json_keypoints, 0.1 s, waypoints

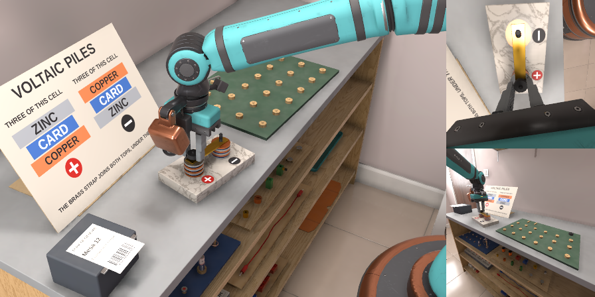R 554 461 80, 0 0 -100, -95 -30 0, 26. Camera -182 1039 775, 60 -54 -59, -67 -75 1
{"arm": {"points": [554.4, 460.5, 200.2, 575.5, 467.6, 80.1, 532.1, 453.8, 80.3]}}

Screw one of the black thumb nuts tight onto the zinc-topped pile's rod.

{"arm": {"points": [554.6, 459.5, 200.8, 561.8, 453.2, 80.8, 546.8, 466.5, 80.9]}}
